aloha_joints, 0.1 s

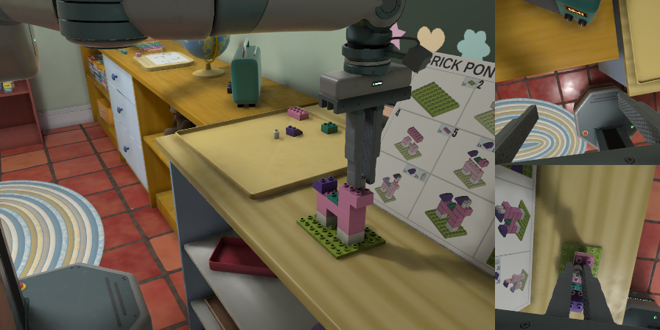R joints 84 75 -88 73 -91 86 -93, 549 -693 123, 1 0 -100, -100 -1 -1, 14. L joints 107 42 -85 120 -71 98 -101, 488 184 317, 0 0 -100, 0 -100 0, 128. Torso joints 665. Base. Camera 133 -1222 442, 36 84 -41, 91 -41 -5
[1.863, 0.741, -1.480, 2.090, -1.239, 1.709, -1.759, 1.00, 1.462, 1.312, -1.529, 1.271, -1.582, 1.494, -1.624, 0.11, 0.665, 0.000, 0.000, 0.000]

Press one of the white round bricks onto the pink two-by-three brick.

[1.863, 0.739, -1.480, 2.087, -1.238, 1.710, -1.760, 1.00, 1.458, 1.311, -1.531, 1.269, -1.580, 1.489, -1.625, 0.00, 0.664, 0.000, 0.000, 0.000]
